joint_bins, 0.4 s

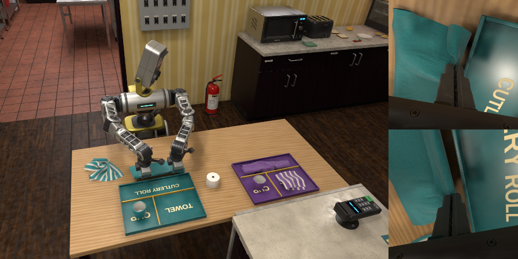R joints 101 3 -110 34 -60 102 -60, 548 -94 48, -27 0 -96, 96 0 -27, 1. L joints 97 -1 -98 30 109 -105 -58, 547 69 47, -27 0 -96, 96 0 -27, 2. Torso joints 288. Base. Camera 1707 -229 1178, -77 26 -58, 29 95 4

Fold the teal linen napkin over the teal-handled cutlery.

127 128 128 127 128 128 128 52 128 128 128 128 128 128 128 51 128 128 128 128
